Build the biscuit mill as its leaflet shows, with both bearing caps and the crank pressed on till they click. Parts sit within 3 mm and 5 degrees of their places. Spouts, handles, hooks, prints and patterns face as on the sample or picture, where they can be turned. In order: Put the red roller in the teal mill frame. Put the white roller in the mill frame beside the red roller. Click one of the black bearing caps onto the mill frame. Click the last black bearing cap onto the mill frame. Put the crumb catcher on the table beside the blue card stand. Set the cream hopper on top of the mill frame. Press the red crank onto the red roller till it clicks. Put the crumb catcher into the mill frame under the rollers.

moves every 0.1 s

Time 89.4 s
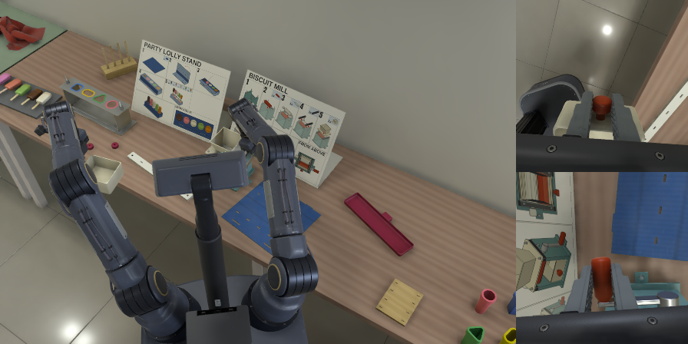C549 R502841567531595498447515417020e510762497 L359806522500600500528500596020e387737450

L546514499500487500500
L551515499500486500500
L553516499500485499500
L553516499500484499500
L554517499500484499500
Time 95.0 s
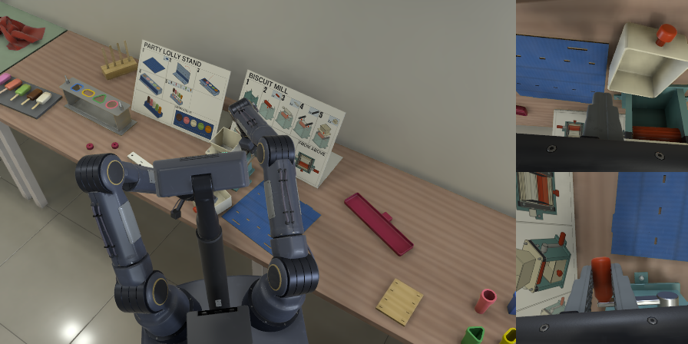C549 R502841567531595497447515417020e510762498 L463839520546579541428505570000e403733453

L534495543514496485500
L533494543513496486500
L533495542513497487500e485540541
L531497540512497487500e490542539
L527499534510497489500e495538534
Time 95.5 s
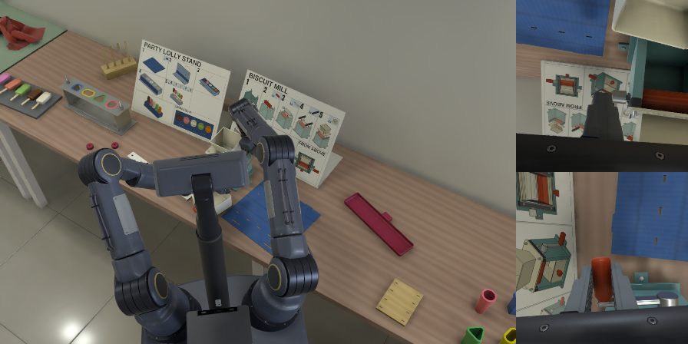C549 R502841567531595497447515417020e510762498 L478837539558558557426508567000e395751473

L522501527507498493500e500532526
L520505522505499496500e505527522
L518508519503500497500e509523519
L516509516e512518516
L513510513e512514513
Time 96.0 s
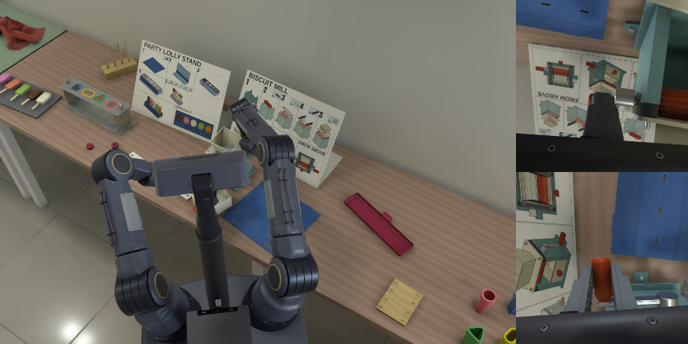C549 R502841567531595497447515417020e510762497 L489841552561549562425509566000e398763484

L508506507e508509508
L504502501e503504503
L500499499e500502501
hold
hold
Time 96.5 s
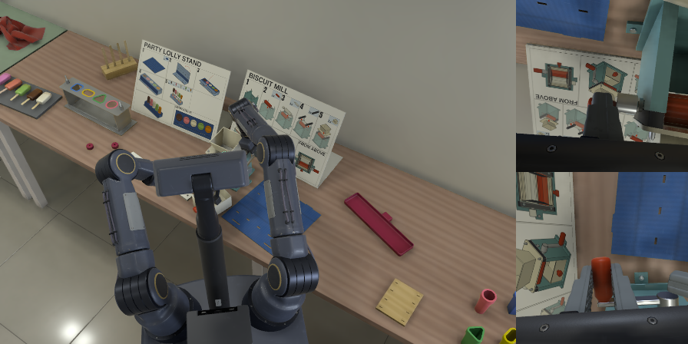C549 R502841567531595497447515417020e510762498 L490842553561549562425509566000e400765485

L497499501
L495499502
L493499503
L493499503
L492499505500499500500
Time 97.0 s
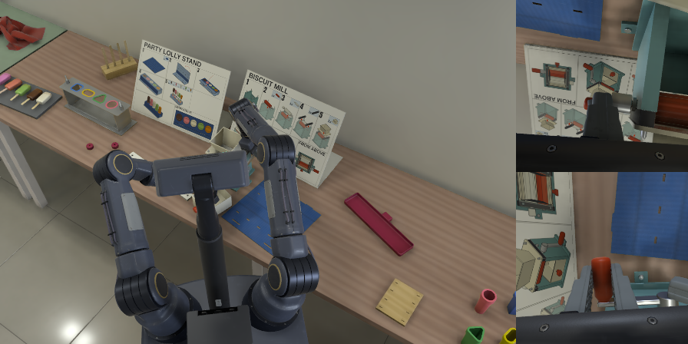C549 R502842567530595498446515417020e510762497 L488842554562549562426509567000e399766485

L491499506
L491498506
hold
hold
L490498506
L488498507
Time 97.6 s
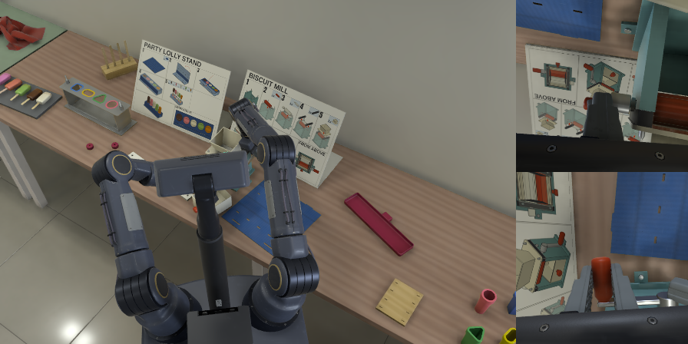C549 R502842567530595498446515417020e510762498 L488842554562549561427510567000e397766485

hold
hold
hold
L487498508
L485498510
hold
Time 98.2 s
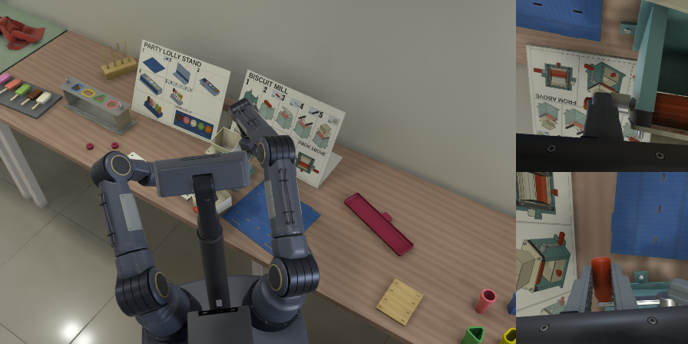C549 R502842566530595497446515417020e510762498 L488842554563549560427510568000e396767485

hold
L485498509
hold
L484498510
R499498500 L481498512
R497498501 L478498514
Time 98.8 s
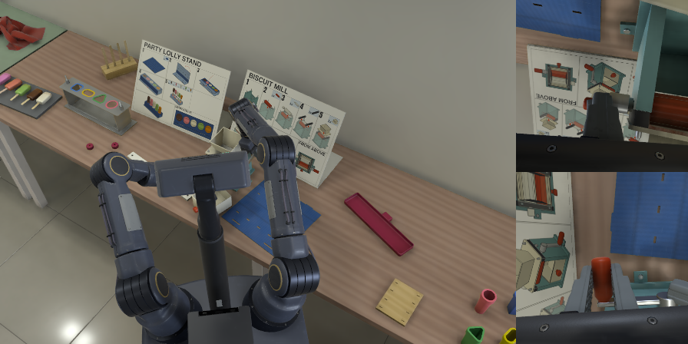C549 R502842567530595497446515417020e510762498 L488842554564549559428511569000e395768486

L478498514
hold
hold
R500498500 L490498507
R501498499 L497496499
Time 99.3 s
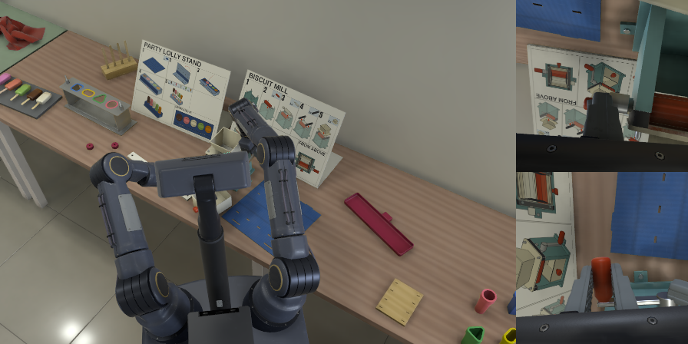C549 R502842567530595497447515417020e510763498 L488842554564549559428511569000e395768486

L494490486
R500498499 L485483473500497502540
L469483466496501502540
R498498498499500500509 L459489466492504502540
R498502498496500503500 L451497470488506502540
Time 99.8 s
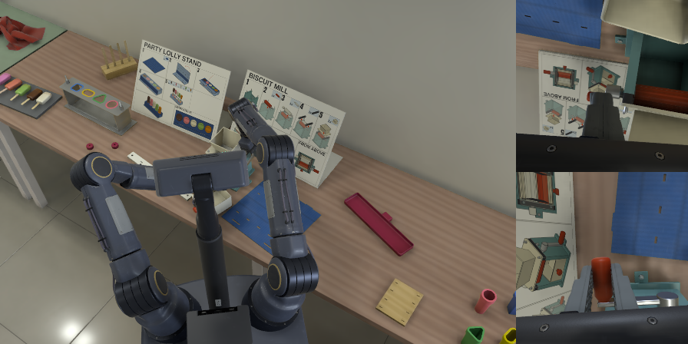C549 R502842567531595497447515417020e510762498 L476836543562554558427512567000e388757475

R499506497493500505500 L449501471485508502540
R499511497489500509500 L446503471483508502530
R499515496488500511500 L446503471484509502500e469497469
R498516496489500514500 L448504472484509503500e475499473
R497515495491501516500 L448506473484508503500
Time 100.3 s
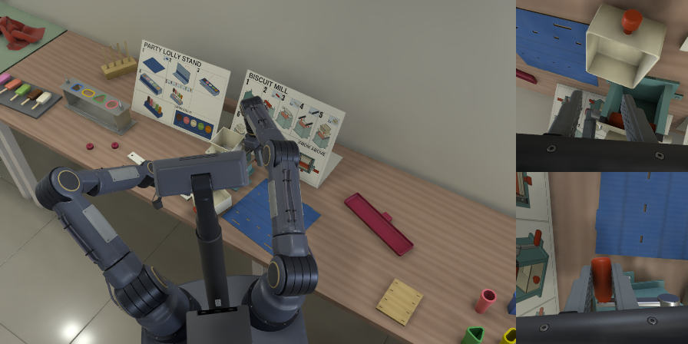C549 R501848566512597479446489417021e514772504 L448838528565570529437529572043e371754459

R497513495494502518500 L454514475485507503500
R497512494496502519500 L461523479487507502500
R496510494497503519500 L478527487492505501500
R495509493497504519500 L491526494
R495508493497505518500 L500516498
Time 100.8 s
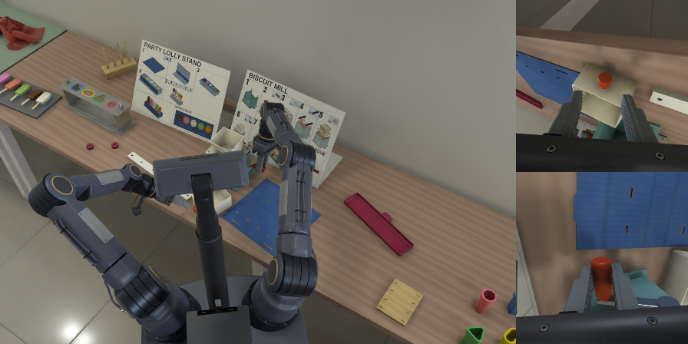C549 R499854563478593472449464422021e526777506 L434850521566574513442539571043e366758457

R495508492497505518500 L501506498500500501500
R495507492497506518500 L500499499
R494507491496506518500
R494506491496507517500
R494506490496508517500
